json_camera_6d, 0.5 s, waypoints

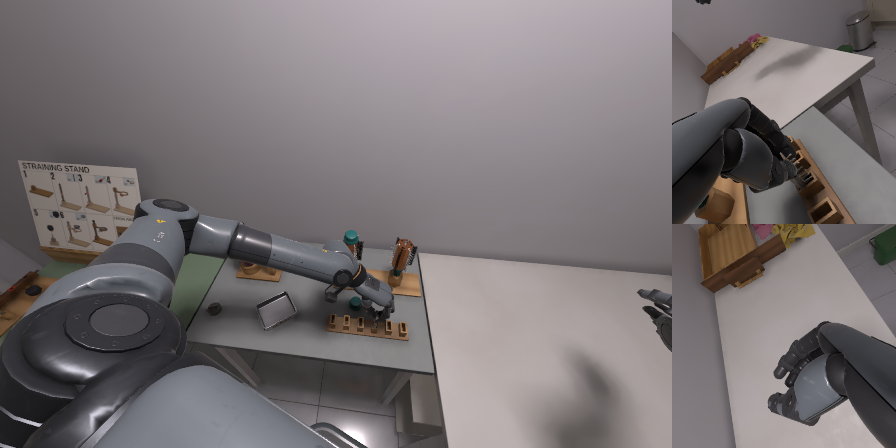R 589 145 444, 8 -21 97, 69 72 10, 17, tips 17 30 124, 25 64 124, 6 63 124, -13 40 66. L 114 254 675, 8 79 61, -97 -8 24, 1, tips 16 -39 124, 24 -57 125, 6 -56 125, -13 -40 62. Base. Camera 757, 0 -71 -70
{"right": {"position": [0.589, 0.145, 0.444], "rotation": [0.724, -0.660, -0.200, 0.686, 0.720, 0.104], "gripper": 0.017, "thumb": [0.017, 0.030, 0.124], "index": [0.025, 0.064, 0.124], "middle": [0.006, 0.063, 0.124], "ring": [-0.013, 0.040, 0.066]}, "left": {"position": [0.114, 0.254, 0.675], "rotation": [-0.239, 0.606, -0.758, -0.967, -0.083, 0.239], "gripper": 0.001, "thumb": [0.016, -0.039, 0.124], "index": [0.024, -0.057, 0.125], "middle": [0.006, -0.056, 0.125], "ring": [-0.013, -0.040, 0.062]}, "base": [0.000, 0.000, 0.000]}

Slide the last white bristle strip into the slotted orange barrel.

{"right": {"position": [0.589, 0.145, 0.444], "rotation": [0.724, -0.660, -0.200, 0.686, 0.720, 0.104], "gripper": 0.017, "thumb": [0.017, 0.030, 0.124], "index": [0.025, 0.064, 0.124], "middle": [0.006, 0.063, 0.124], "ring": [-0.013, 0.040, 0.066]}, "left": {"position": [0.115, 0.213, 0.640], "rotation": [-0.106, 0.622, -0.775, -0.989, 0.012, 0.144], "gripper": 0.000, "thumb": [0.018, -0.049, 0.120], "index": [0.024, -0.053, 0.124], "middle": [0.006, -0.052, 0.123], "ring": [-0.013, -0.041, 0.059]}, "base": [0.000, 0.000, 0.000]}
